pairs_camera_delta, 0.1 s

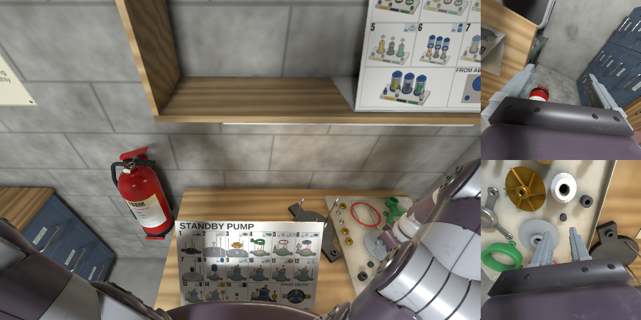R 471 302 696, -1 71 70, -98 15 -16, 33. L -384 343 493, 1 72 69, -96 20 -20, 94. Base. Camera 805, 0 -72 -69

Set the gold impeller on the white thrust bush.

R: position x=+41 y=+35 z=-11 rotation rx=-0.6 ry=+3.2 rz=+2.4 | L: position x=+0 y=+0 z=+0 rotation rx=+0.0 ry=-0.1 rz=+0.1 | base forward=+0 left=+0 turn_left=+0.0
